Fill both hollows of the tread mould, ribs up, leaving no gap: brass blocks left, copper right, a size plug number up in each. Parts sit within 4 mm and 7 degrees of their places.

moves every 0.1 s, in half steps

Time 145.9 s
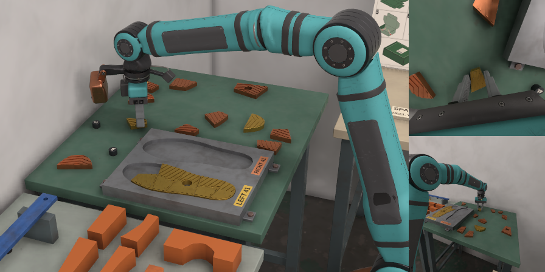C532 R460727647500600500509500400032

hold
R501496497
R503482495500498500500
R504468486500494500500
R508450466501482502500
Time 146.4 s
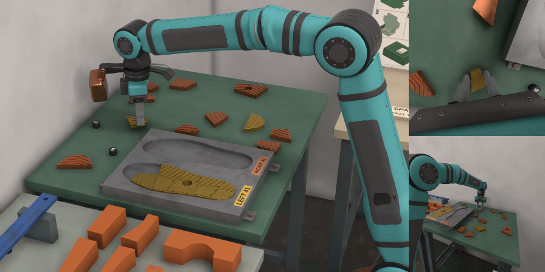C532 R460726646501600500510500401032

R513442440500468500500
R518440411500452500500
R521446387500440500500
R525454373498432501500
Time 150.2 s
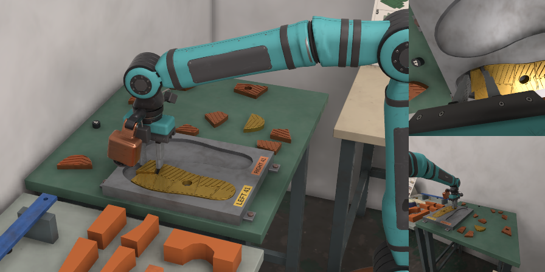C532 R473721586500600500594500466032

R512496498
R513498500
R511498501
R508498500
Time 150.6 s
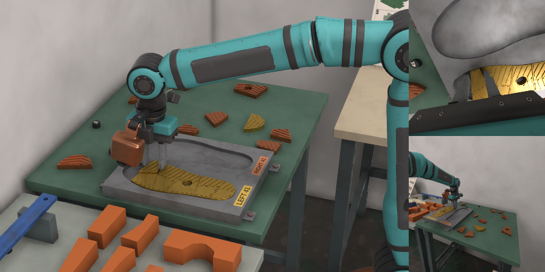C532 R474721586500600500594500466032

hold
hold
hold
R503496501500498500510
R503496501500498500507
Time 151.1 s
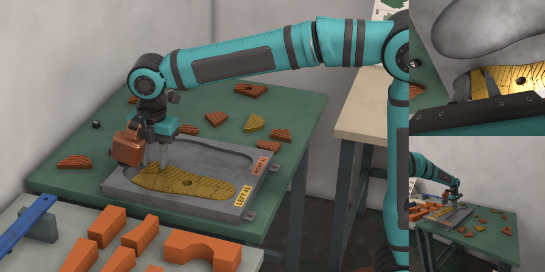C532 R475721586500600500594500466042

hold
R502490499
R504482501
R511474507
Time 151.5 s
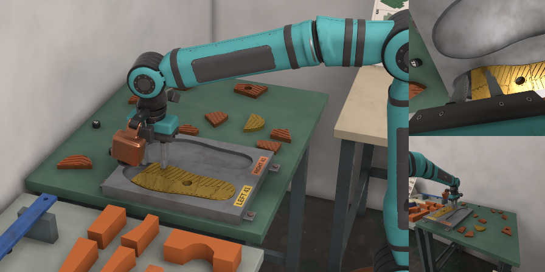C532 R475720586500600500594500467039

R520470519
R541470538
R562472558500500500518
R586476580500498500500
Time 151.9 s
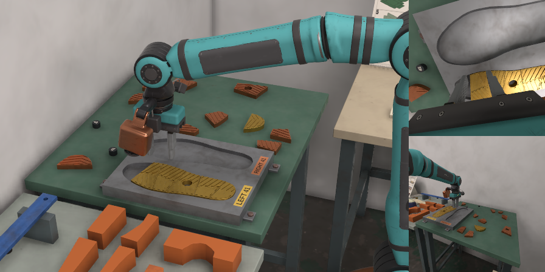C532 R480716591500600500594500467053

R604480598
R613486607500498500500
R616490610500498500500
R618494610
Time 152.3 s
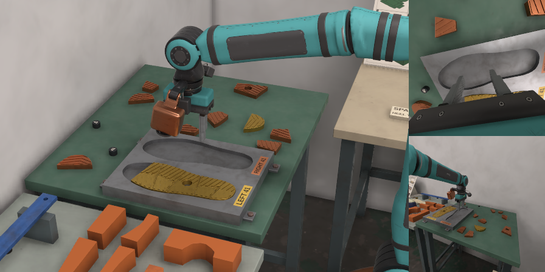C532 R497713608500600500595500468057

R619498612502498499500
R619500612502496499500
R619504612
R619506612
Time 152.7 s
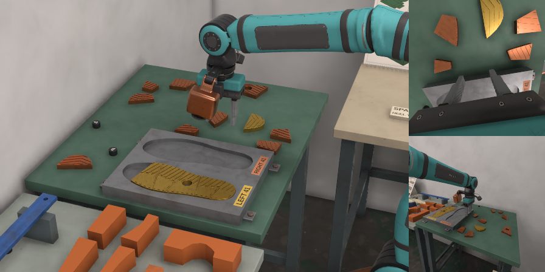C532 R516714626499600499595501470057

R615510609501498497500
R606514599
R589520583
R561528556
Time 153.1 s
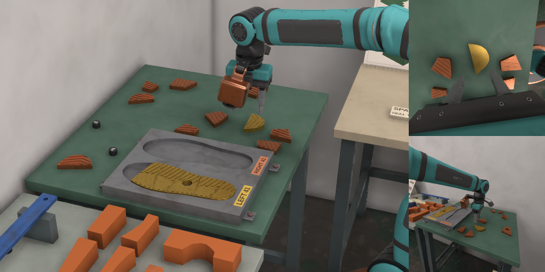C532 R533716642500600499596500470057

R535536533
R515534514502498499500
R506526505
R502514499
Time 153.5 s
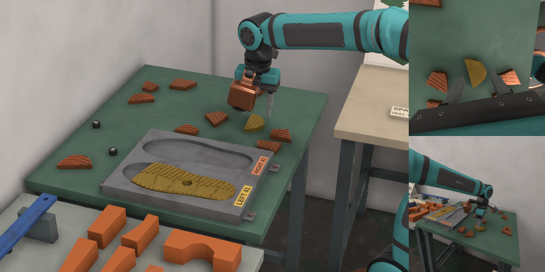C532 R537722647500600500596500471057

hold
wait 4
R501498497
hold
R501498496
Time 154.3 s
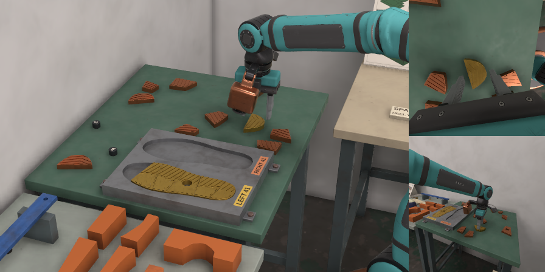C532 R537722647500600500596500471057

hold
R499498498
hold
hold
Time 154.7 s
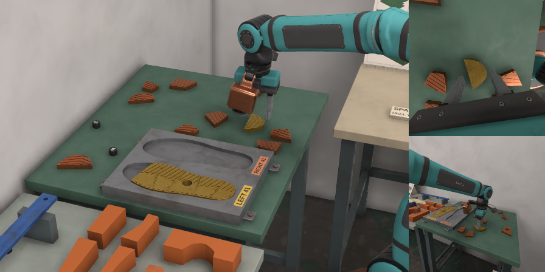C532 R537722646500600500596500471057

R501510497
R501522497500502500500
R501528497
R501524497
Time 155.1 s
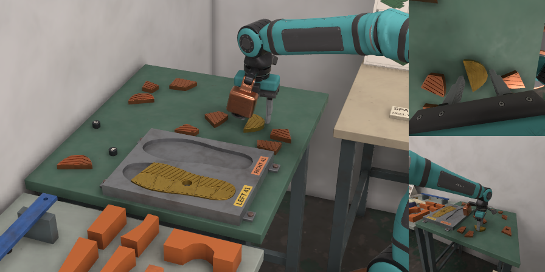C532 R537726646500600500596500471057

hold
R502504499500500500460
R502500499500500500460
R502498499500500500460
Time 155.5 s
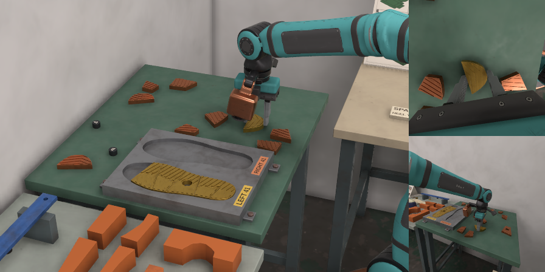C532 R537727646500600500596500470045

R502498499500500500490
R499496498500500500490
R496486495500506500490
R488472489500516500500
R474458477503534501500
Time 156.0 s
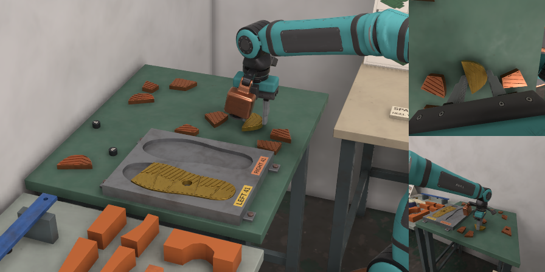C532 R536725645500600500594500466045

R459452462503556501500
R442452447500578500500
R428456438500596500500
R420464431498606501500
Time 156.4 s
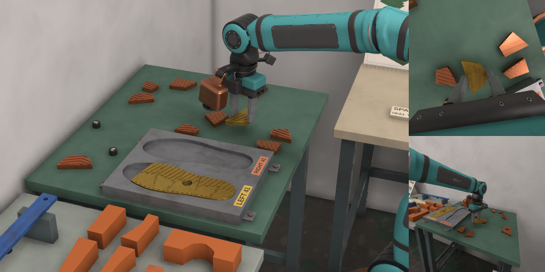C532 R526718637501600500570500429045

R415468428501610502500
R414474426501610502500
R415476428501610502500
R415480428501612502500
